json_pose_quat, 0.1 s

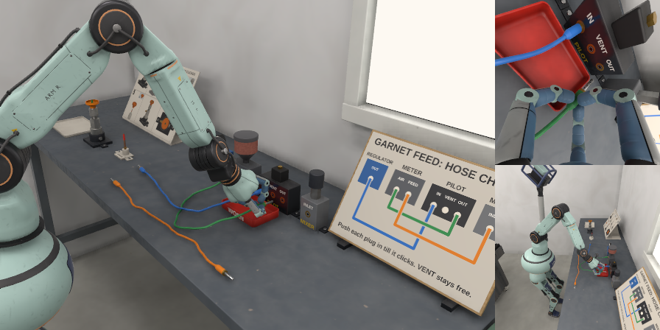R 564 -139 906, 64 5 -77, 44 -84 32, 9, tips 0 -13 132, 8 4 129, -12 9 132. Base. Camera -89 -1036 1533, 51 75 -42, 83 -56 0
{"arm": {"position": [0.564, -0.139, 0.906], "rotation": [0.076, 0.899, 0.274, 0.332], "gripper": 0.009, "thumb": [0.000, -0.013, 0.132], "index": [0.008, 0.004, 0.129], "middle": [-0.012, 0.009, 0.132]}, "base": [0.000, 0.000, 0.000]}

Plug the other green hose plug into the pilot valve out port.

{"arm": {"position": [0.566, -0.136, 0.895], "rotation": [0.068, 0.899, 0.286, 0.325], "gripper": 0.000, "thumb": [0.000, -0.007, 0.127], "index": [0.010, 0.006, 0.132], "middle": [-0.006, 0.000, 0.125]}}
